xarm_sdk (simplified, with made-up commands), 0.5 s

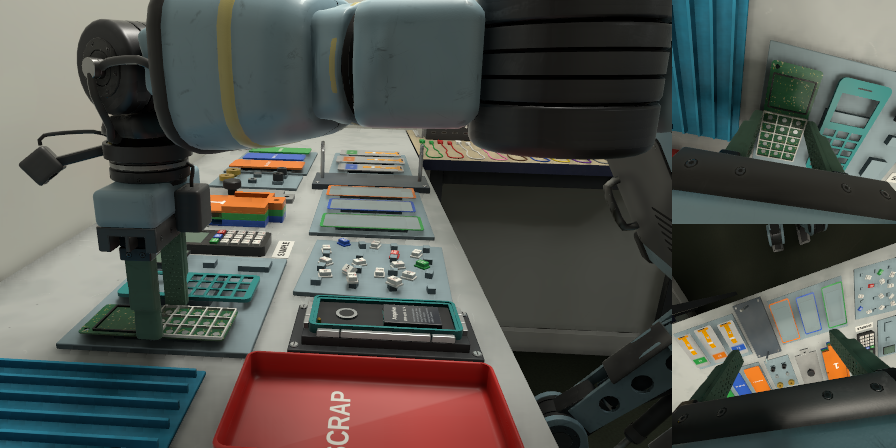R 409 -139 321, 0 0 -100, 0 100 0, 110. L 614 378 28, -1 1 -100, 8 -100 -1, 54. Base. Camera 399 785 250, 14 -94 -31, -99 -15 2
right.set_servo_cartesian([409.0, -139.4, 321.2, 180.0, 0.0, -180.0])
right.set_gripper_position(850)
left.set_servo_cartesian([614.0, 377.8, 27.8, -179.6, 0.7, 4.8])
left.set_gripper_position(417)
base.move(0.0, 0.0, 0.0)

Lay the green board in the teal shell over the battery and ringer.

left.set_servo_cartesian([614.0, 377.6, 38.8, -179.6, 0.7, 4.8])
left.set_gripper_position(390)
base.move(-0.1, 0.1, 0.0)
